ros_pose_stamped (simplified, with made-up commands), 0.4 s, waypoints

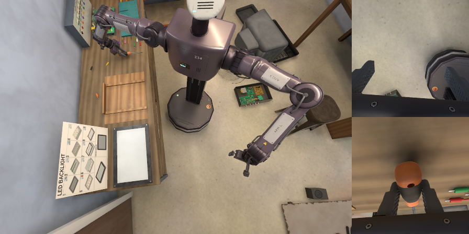R -40 -653 803, -24 44 -87, -88 -48 0, 33. L 439 454 897, 0 0 -100, 0 -100 0, 110. Base. Camera 613 139 1903, -26 -14 -96, -39 92 -3
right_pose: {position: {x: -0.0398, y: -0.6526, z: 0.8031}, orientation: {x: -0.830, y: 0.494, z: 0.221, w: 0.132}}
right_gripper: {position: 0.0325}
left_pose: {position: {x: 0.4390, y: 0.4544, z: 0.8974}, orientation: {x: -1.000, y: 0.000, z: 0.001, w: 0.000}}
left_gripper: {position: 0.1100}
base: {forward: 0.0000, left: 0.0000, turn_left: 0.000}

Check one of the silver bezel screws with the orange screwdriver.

right_pose: {position: {x: 0.0174, y: -0.6488, z: 0.8518}, orientation: {x: -0.848, y: 0.491, z: 0.163, w: 0.117}}
right_gripper: {position: 0.0000}
left_pose: {position: {x: 0.4389, y: 0.4549, z: 0.8972}, orientation: {x: -1.000, y: 0.000, z: 0.001, w: 0.000}}
base: {forward: 0.0002, left: 0.0001, turn_left: 0.000}
